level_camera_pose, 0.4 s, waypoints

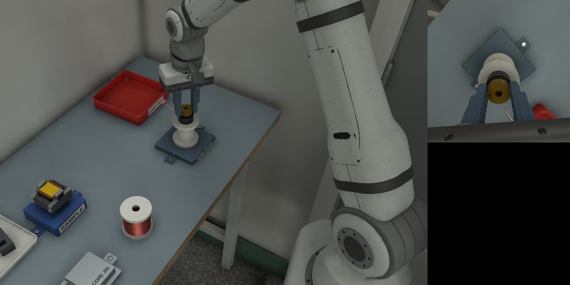R -26 706 833, 0 100 0, -92 0 -38, 28. Base. Camera 821, 4 70 72, 100 -5 0
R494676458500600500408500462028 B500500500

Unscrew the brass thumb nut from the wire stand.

R493677458501600500408500460043
